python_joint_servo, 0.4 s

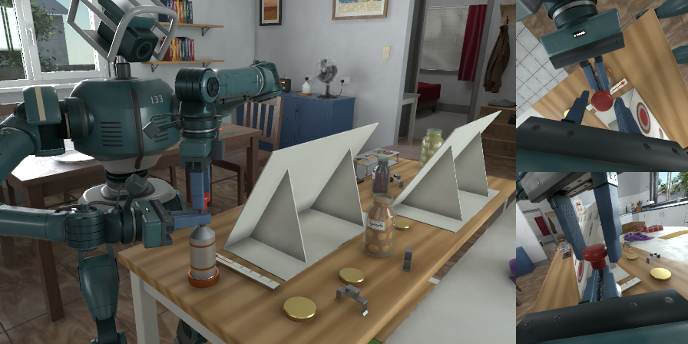R joints 64 34 -71 85 -31 41 -81, 525 26 139, 5 99 -10, 100 -6 0, 7. L joints 110 10 -100 67 -69 92 112, 525 24 181, 0 0 -100, -83 55 0, 46. Torso joints 343. Base. Camera 1181 -225 457, -83 47 -31, 49 87 1
right.servo_j([1.123, 0.594, -1.245, 1.476, -0.548, 0.709, -1.421])
right.gripper.move(0.007)
left.servo_j([1.923, 0.171, -1.746, 1.172, -1.210, 1.601, 1.963])
left.gripper.move(0.046)
torso.move(0.343)
base.move(0.000, 0.000, 0.000)

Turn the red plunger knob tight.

right.servo_j([1.123, 0.594, -1.244, 1.476, -0.548, 0.709, -1.422])
right.gripper.move(0.000)
left.servo_j([1.926, 0.164, -1.755, 1.163, -1.202, 1.605, 2.056])
left.gripper.move(0.006)
